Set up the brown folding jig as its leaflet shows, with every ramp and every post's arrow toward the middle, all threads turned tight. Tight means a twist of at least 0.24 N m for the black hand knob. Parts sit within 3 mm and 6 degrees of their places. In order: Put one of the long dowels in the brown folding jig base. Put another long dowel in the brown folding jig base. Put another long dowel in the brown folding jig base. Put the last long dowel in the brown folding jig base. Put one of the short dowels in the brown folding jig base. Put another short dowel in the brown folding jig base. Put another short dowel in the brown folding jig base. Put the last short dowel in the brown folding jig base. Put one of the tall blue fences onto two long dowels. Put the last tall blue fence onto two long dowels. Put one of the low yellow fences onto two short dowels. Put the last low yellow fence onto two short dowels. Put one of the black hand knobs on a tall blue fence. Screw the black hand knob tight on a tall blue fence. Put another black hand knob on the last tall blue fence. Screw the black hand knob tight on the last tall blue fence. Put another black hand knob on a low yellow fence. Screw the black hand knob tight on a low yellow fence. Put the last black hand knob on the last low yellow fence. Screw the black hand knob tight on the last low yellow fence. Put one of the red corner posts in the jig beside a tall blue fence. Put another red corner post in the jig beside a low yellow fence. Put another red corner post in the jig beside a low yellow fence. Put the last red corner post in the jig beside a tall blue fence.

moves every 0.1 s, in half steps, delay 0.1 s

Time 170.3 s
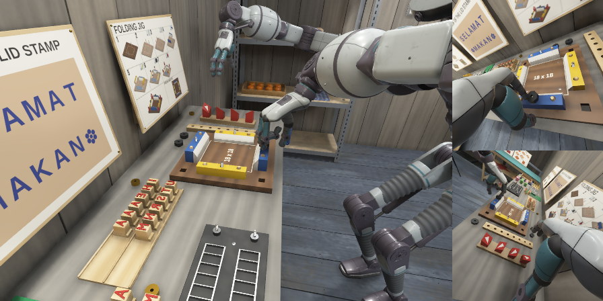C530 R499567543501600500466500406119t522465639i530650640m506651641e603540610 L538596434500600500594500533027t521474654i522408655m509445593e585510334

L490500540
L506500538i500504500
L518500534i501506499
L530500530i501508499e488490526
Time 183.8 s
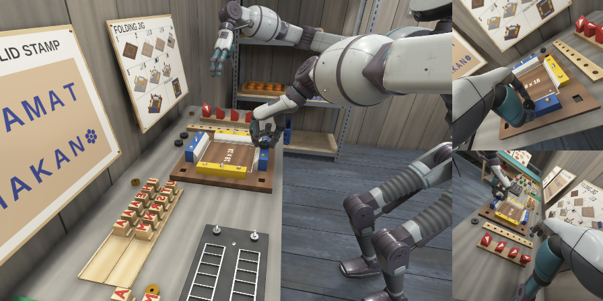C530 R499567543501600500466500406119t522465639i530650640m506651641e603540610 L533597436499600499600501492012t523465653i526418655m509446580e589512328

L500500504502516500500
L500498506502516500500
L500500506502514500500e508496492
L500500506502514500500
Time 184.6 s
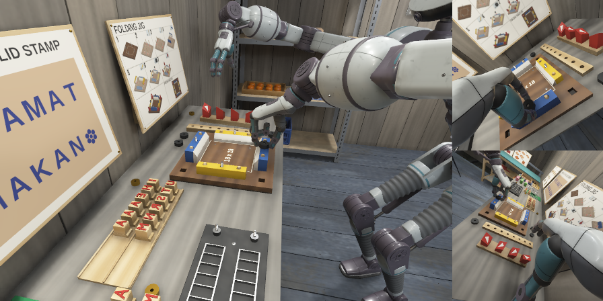C530 R499567543501600500466500406119t522465639i530650640m506651641e603540610 L532597436499600499596501474013t525465653i526418655m509444578e593513323

L500500506502516498500
L502500508502514500500
L500500502500498500500
hold
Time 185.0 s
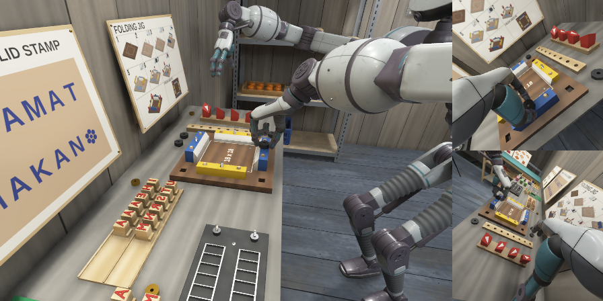C530 R499567543501600500466500406119t522465639i530650640m506651641e603540610 L532597436500600500594500466013t527465653i526418655m509444578e594514321

Lt498468489
hold
hold
L500500500500500500500
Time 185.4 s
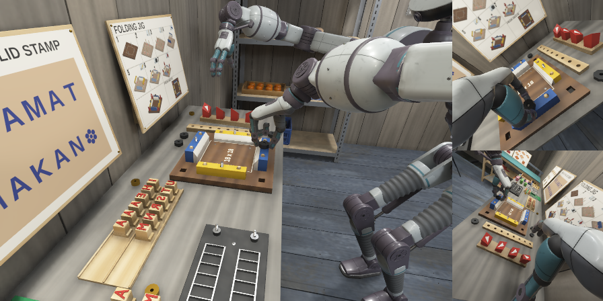C530 R499567543501600500466500406119t522465639i530650640m506651641e603540610 L532597436500600500595500469013t526465653i526419655m509444578e594514322

hold
hold
hold
L500500500500500500500
hold
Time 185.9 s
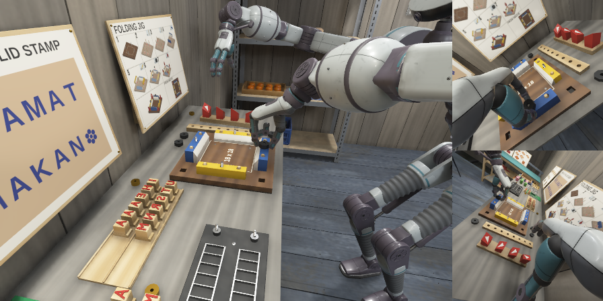C530 R499567543501600500466500406119t522465639i530650640m506651641e603540610 L532597436500600499595500470013t526465653i526419655m509444578e594514322

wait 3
Lt498482495i501518495
Lt500498500i500502500
Lt500501500i500499500
hold
Lt499500500
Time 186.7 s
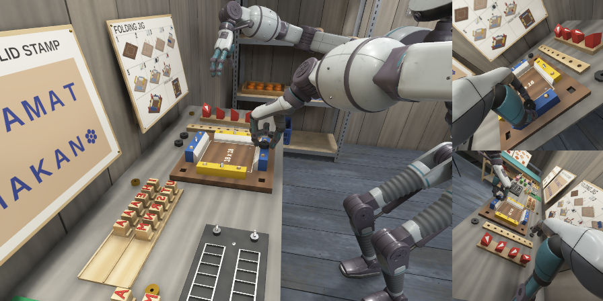C530 R499567543501600500466500406119t522465639i530650640m506651641e603540610 L532597436500600499595500470016t527467654i526416655m509444578e594514322

Lt499500500i500499500
Lt499504500i500496500
Lt497509499i498492499m500501506
Lt496508499i497494499m500502509
Lt496503500i497498500m500502509
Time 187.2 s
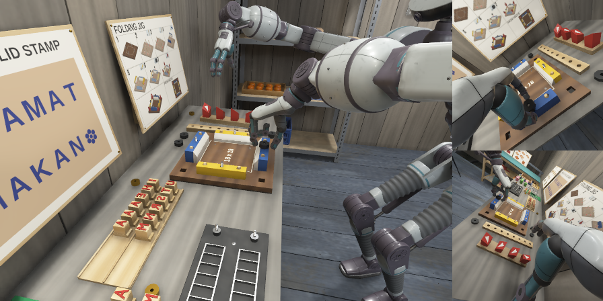C530 R499567543501600500466500406119t522465639i530650640m506651641e603540610 L532597436500600499595500470025t525473653i525410655m509445582e594514322

Lm500500507
Lm500500505
L500490500500502500500
L500466502500504500500m499500502
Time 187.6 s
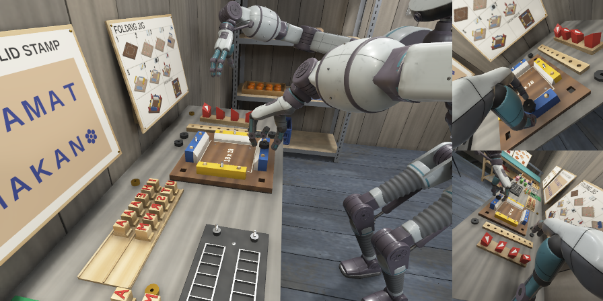C530 R499567543501600500466500406119t522465639i530650640m506651641e603540610 L532597436500600499595500470026t522475653i522410655m509446591e594514322

L488454514498506502500
L462458536496508504500e478468538
L438474556494510506500e456474564
L426492568490514510500e446488572
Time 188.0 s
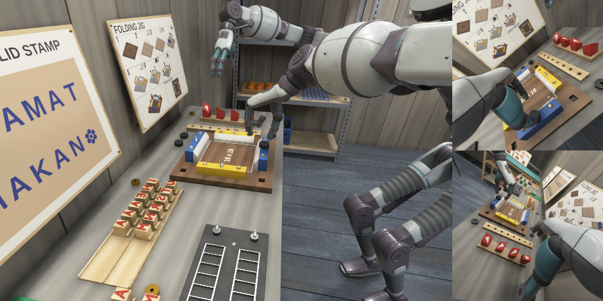C530 R499567543501600500466500406119t522465639i530650640m506651641e603540610 L527588441497600497594502465026t522475654i522410655m508446593e593509325

L424508572488518512500e442498580
L424512572486518514500e444502582
L424510570486520516500e448502586
L424512572484522516500e452504588
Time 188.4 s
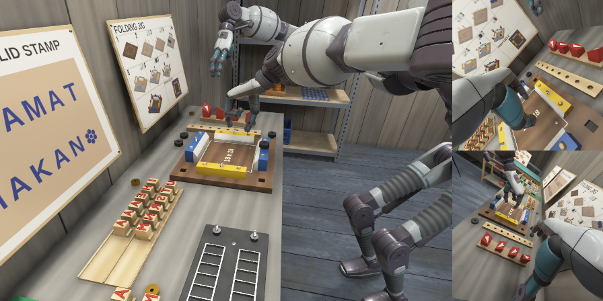C530 R499567543501600500466500406119t522465639i530650640m506651641e603540610 L510590456488599488588505453026t522475654i522410655m508446593e581507343

L424514572482522516500e456504590
L424518572482522514500e458510594
L422518568482522514500e464512590
L420524564482522514500e466520592
